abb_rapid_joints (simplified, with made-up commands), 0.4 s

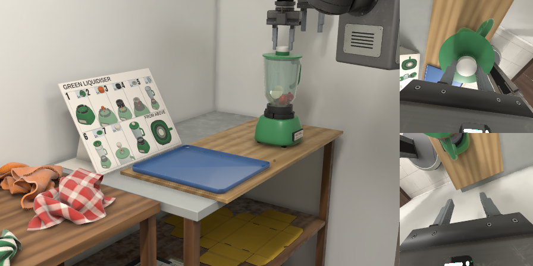R joints 119 10 -129 65 -72 39 37, 640 -199 406, 0 0 -100, 97 26 0, 61. L joints 114 -8 -118 71 -67 32 116, 567 -8 354, 1 0 -100, -81 -59 0, 43. Torso joints 921. Camera -840 1144 534, 83 -49 -26, -50 -86 1
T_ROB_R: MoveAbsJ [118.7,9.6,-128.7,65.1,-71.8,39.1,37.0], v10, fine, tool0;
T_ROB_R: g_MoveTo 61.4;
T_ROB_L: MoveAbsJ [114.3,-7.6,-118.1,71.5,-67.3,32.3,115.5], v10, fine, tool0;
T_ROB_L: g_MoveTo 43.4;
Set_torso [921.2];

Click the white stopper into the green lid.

T_ROB_R: MoveAbsJ [118.4,9.0,-129.4,63.8,-71.8,39.9,36.3], v20, fine, tool0;
T_ROB_L: MoveAbsJ [112.8,-8.0,-118.7,70.7,-66.7,31.5,115.2], v20, fine, tool0;
T_ROB_L: g_MoveTo 30.9;
Set_torso [920.3];
